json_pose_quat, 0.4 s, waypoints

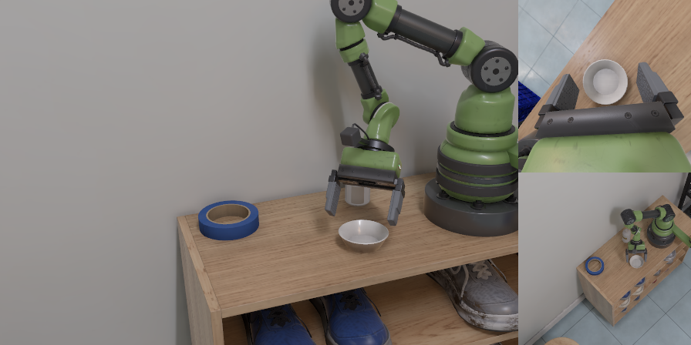R 241 27 684, 44 50 -75, 76 -65 1, 94. Camera 624 791 1119, -24 -89 -39, -96 28 -5
{"arm": {"position": [0.241, 0.027, 0.684], "rotation": [0.145, -0.850, -0.389, -0.324], "gripper": 0.094}}

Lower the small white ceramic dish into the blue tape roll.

{"arm": {"position": [0.241, 0.034, 0.660]}}
